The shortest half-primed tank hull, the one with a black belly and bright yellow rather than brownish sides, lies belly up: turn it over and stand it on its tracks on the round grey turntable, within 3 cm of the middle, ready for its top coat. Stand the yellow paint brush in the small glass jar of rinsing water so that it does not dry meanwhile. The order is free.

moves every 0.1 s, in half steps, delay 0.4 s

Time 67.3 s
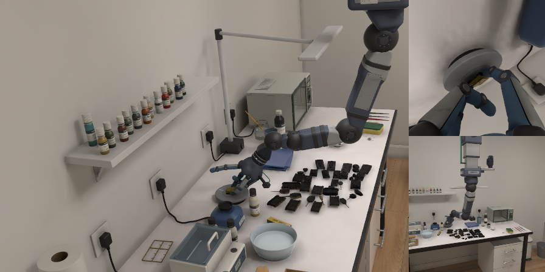C524 R501740659436576507424435508070t500528601i526502650m500614629r475503651e607687647

Ri509498502r491497502
hold
hold
hold
R503500500i498502500r500502501
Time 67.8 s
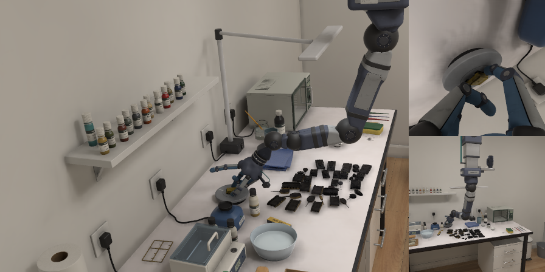C524 R500740659436576507424435508070t500528601i531500650m500614629r470501650e607687647

R506494500i496503500
R510482499r501503501
R511470498i500499498r499500498
R520458498t500499497i506498498r493498498
R527446497i507497498
R535438497500500503500i505498498r494498498
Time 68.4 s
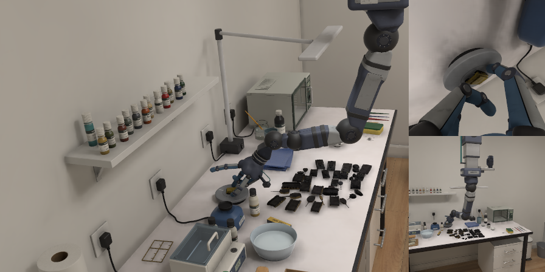C524 R501739659436576507424435508070t500528601i533502651m500614629r466502652e608687647

R540436496i501499498r498499498
R538440497500500503500i500500498r500499498
R530448497t500500501r502500498
R523464498501500501500r502500498
R514476498t500501502
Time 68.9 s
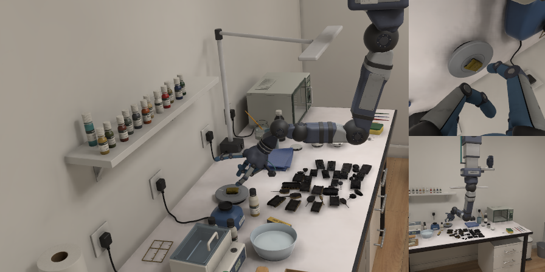C524 R509725658435576507425434508071t500527598i537500648m500614629r461501650e616689646

R509488497
Rt500500501
Rt500499498
hold
Rt500499501i501500500
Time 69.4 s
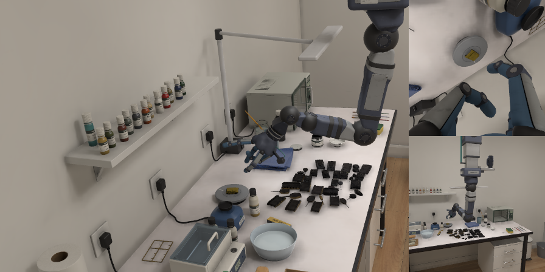C524 R515714657434574507426433507070t500528600i537500647m500614629r463500647e620690646

Rt500492516i507500502m500497503r493500502
Rt500465541i523500504m500488509r477500504
Rt500423549i537500502m500478515r463500502
Rt500406531i540500498m500476515r461500498
Rt500432509i528500496m500482510r472500496
Rt500459494
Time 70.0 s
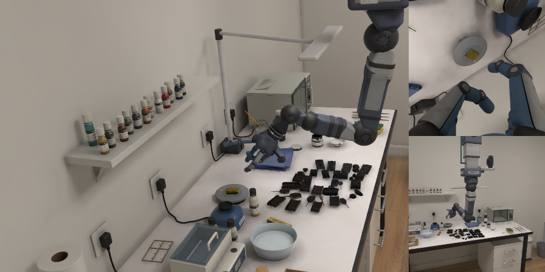C524 R515714657434575507426433507074t500522610i541500648m500613630r459500648e620690646

hold
hold
hold
hold
hold
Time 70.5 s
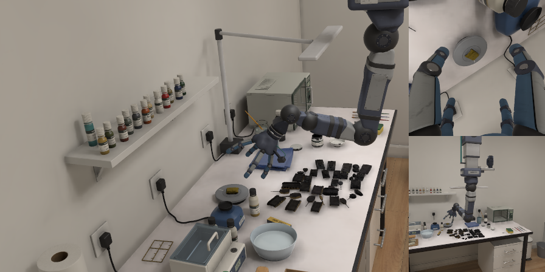C524 R515714657434575507426433507150t500419649i585500647m500587646r415500647e620690646

hold
hold
hold
hold
hold
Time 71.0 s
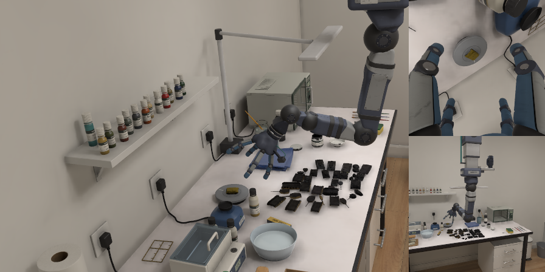C524 R515714657434575507426433507150t500414647i586500647m500586647r414500647e620690646

hold
hold
hold
hold
hold
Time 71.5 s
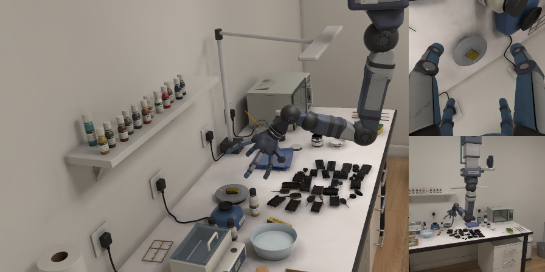C524 R515714657434575507426433507150t500414647i586500647m500586647r414500647e620690646

done
